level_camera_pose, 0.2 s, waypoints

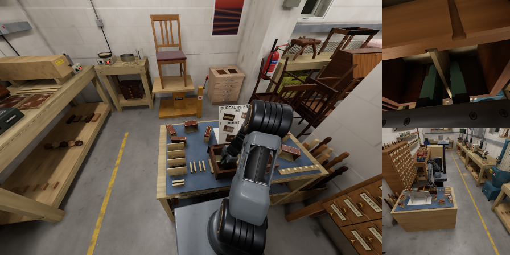R 203 705 417, -28 96 -4, 14 0 -99, 15. Base. Head -11 45. Camera 1562, 0 70 71, 100 0 0
R551676354472596496514500401015 B500500500 E500500

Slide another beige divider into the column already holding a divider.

R551676354472596496514500401020
